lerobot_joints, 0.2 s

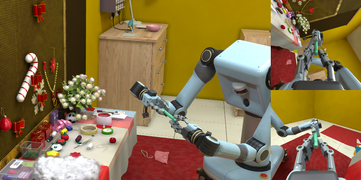R joints 49 15 105 95 -90 -58, 572 -91 231, 5 98 -18, 100 -4 8, 13. L joints 46 -6 94 94 -89 6, 569 -19 217, -4 -99 16, -28 16 95, 14. Torso joints 10. Camera 1718 1274 883, -56 -78 -30, -82 57 4
{"right_j1.pos": 49.0, "right_j2.pos": 15.1, "right_j3.pos": 105.5, "right_j4.pos": 94.7, "right_j5.pos": -89.8, "right_j6.pos": -57.9, "right_grip.pos": 12, "left_j1.pos": 45.5, "left_j2.pos": -5.5, "left_j3.pos": 94.3, "left_j4.pos": 93.8, "left_j5.pos": -88.9, "left_j6.pos": 5.6, "left_grip.pos": 14, "t1.pos": 9.9}

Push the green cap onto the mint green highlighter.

{"right_j1.pos": 49.0, "right_j2.pos": 15.3, "right_j3.pos": 105.4, "right_j4.pos": 94.9, "right_j5.pos": -89.7, "right_j6.pos": -58.0, "right_grip.pos": 38, "left_j1.pos": 45.5, "left_j2.pos": -5.3, "left_j3.pos": 94.2, "left_j4.pos": 94.2, "left_j5.pos": -88.8, "left_j6.pos": 5.4, "left_grip.pos": 0, "t1.pos": 9.9}
